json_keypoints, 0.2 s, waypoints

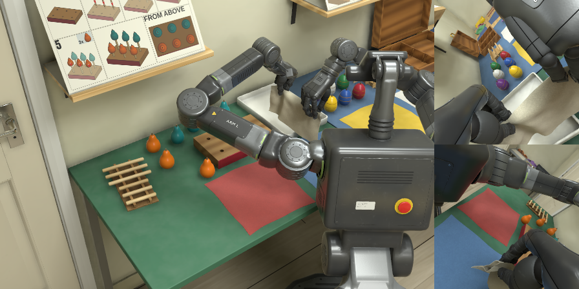R 367 124 153, 0 0 -100, -60 80 0, 0, tips 16 39 123, 21 54 127, 5 55 125, -13 47 122, -28 49 109. L 499 220 154, 13 9 -99, -59 81 0, 0, tips 14 -39 125, 21 -51 126, 3 -47 126, -13 -47 122, -28 -49 109. Base. Camera -971 414 1083, 78 2 -62, 2 -100 0
{"right": {"points": [367.1, 124.4, 273.3, 372.8, 115.8, 153.4, 360.7, 132.1, 153.3], "thumb": [15.8, 39.1, 123.3], "index": [21.4, 53.6, 126.5], "middle": [5.3, 55.3, 125.4], "ring": [-13.1, 47.4, 121.8], "little": [-27.5, 48.6, 109.2]}, "left": {"points": [483.5, 209.4, 272.9, 493.0, 228.4, 154.4, 504.9, 212.3, 154.5], "thumb": [13.8, -38.6, 125.3], "index": [20.7, -51.0, 125.8], "middle": [3.0, -47.4, 125.7], "ring": [-12.7, -46.6, 122.0], "little": [-27.6, -48.9, 109.1]}, "base": [0.0, 0.0, 0.000]}

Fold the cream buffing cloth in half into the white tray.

{"right": {"points": [384.0, 136.1, 273.2, 389.9, 127.7, 153.2, 378.0, 143.8, 153.2], "thumb": [20.6, 74.6, 104.1], "index": [18.5, 27.9, 114.4], "middle": [4.8, 44.6, 120.0], "ring": [-13.0, 47.0, 121.7], "little": [-27.4, 48.6, 109.2]}, "left": {"points": [497.5, 219.1, 270.7, 511.1, 241.5, 153.1, 523.0, 225.4, 153.2], "thumb": [20.5, -80.8, 102.0], "index": [19.0, -27.5, 114.6], "middle": [5.5, -35.8, 119.5], "ring": [-12.7, -46.5, 122.0], "little": [-27.5, -48.8, 109.1]}, "base": [0.0, 0.2, 0.000]}
